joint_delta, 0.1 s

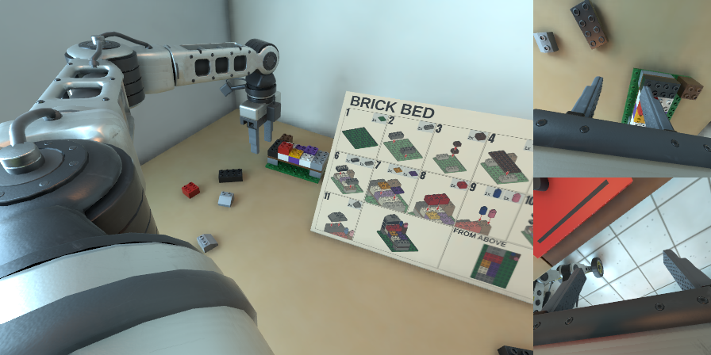R joints 91 1 81 87 89 99 92, 378 -530 184, 0 0 -100, 0 -100 0, 110. L joints 88 79 -93 77 91 -84 112, 412 543 100, 0 0 -100, 91 41 1, 53. Torso joints 347. Base. Head 54 40. Camera 89 69 469, 44 62 -65, 81 -58 0

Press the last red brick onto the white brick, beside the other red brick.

L479612505605499514453500 B500500500
